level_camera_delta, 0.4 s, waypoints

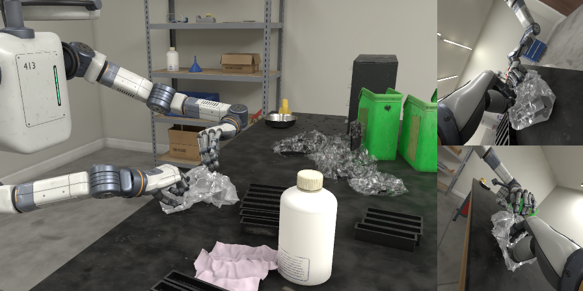R -104 403 881, 40 83 38, 60 -56 57, 15, tips 15 32 124, 23 62 125, 6 62 125, -10 40 66, -21 39 60. L -29 345 953, -5 73 -68, 63 55 55, 0, tips 13 -41 124, 23 -50 126, 3 -46 124, -12 -47 122, -28 -84 109. Camera 425, 0 29 96, 100 1 0

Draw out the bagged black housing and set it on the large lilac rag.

R500502500500500500504t500496501i500500500m500500500r500500499l501500499 L504500503499501500500t504480492i497514494m501504498r500500500l500500500
